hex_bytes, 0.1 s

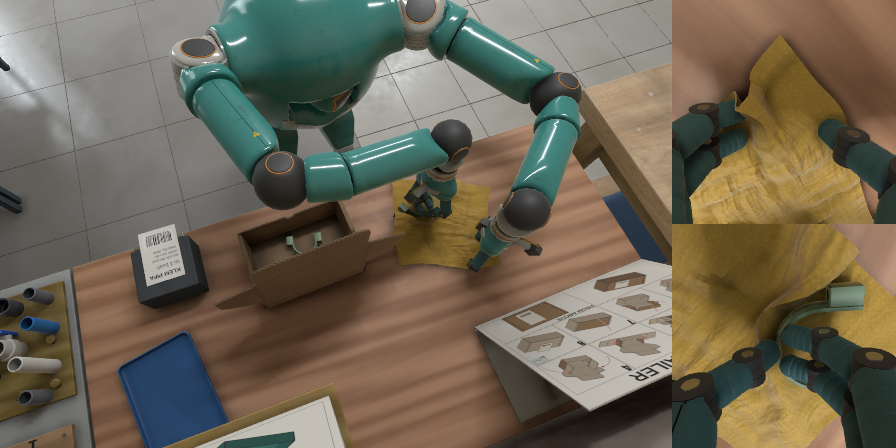R 216 831 357, 4 99 -12, -64 12 76, 0, tips 0 -11 146, 12 7 145, -12 4 144. L 324 849 265, 0 100 1, -52 1 -86, 48, tips 0 32 144, 12 -32 146, -12 -34 146. Base. Camera 1646, 1 93 36, 100 -1 0

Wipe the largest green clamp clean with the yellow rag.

8027DA857800800800FFA8008008008008008008008008008008008008008008009AC800800800800800800800800800800800800
